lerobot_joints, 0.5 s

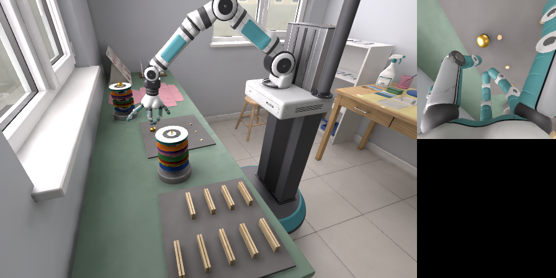R joints 13 45 90 0 38 -120, 665 -142 89, 12 -3 -99, -29 96 -6, 18, tips 0 -28 147, 110 -36 130, 7 9 147, -7 9 147, -110 -36 130. Torso joints 650. Base. Camera 720 864 606, -29 -79 -54, -94 33 2
{"j1.pos": 13.2, "j2.pos": 45.0, "j3.pos": 90.2, "j4.pos": -0.4, "j5.pos": 37.8, "j6.pos": -119.7, "grip.pos": 11, "thumb_x.pos": 0.0, "thumb_y.pos": -28.3, "thumb_z.pos": 146.6, "index_x.pos": 110.1, "index_y.pos": -35.7, "index_z.pos": 130.3, "middle_x.pos": 7.0, "middle_y.pos": 8.6, "middle_z.pos": 146.8, "ring_x.pos": -7.2, "ring_y.pos": 8.7, "ring_z.pos": 146.8, "little_x.pos": -110.1, "little_y.pos": -35.5, "little_z.pos": 130.3, "t1.pos": 650.5, "forward.pos": 0.0, "left.pos": 0.0, "turn_left.pos": 0.0}

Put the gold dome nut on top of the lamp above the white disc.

{"j1.pos": 17.1, "j2.pos": 53.5, "j3.pos": 78.6, "j4.pos": 0.2, "j5.pos": 47.5, "j6.pos": -118.5, "grip.pos": 10, "thumb_x.pos": 0.0, "thumb_y.pos": -28.2, "thumb_z.pos": 146.8, "index_x.pos": 110.8, "index_y.pos": -35.8, "index_z.pos": 129.7, "middle_x.pos": 5.8, "middle_y.pos": 8.7, "middle_z.pos": 146.3, "ring_x.pos": -6.1, "ring_y.pos": 8.8, "ring_z.pos": 146.4, "little_x.pos": -111.6, "little_y.pos": -36.0, "little_z.pos": 128.9, "t1.pos": 650.6, "forward.pos": -0.1, "left.pos": 0.2, "turn_left.pos": 0.0}
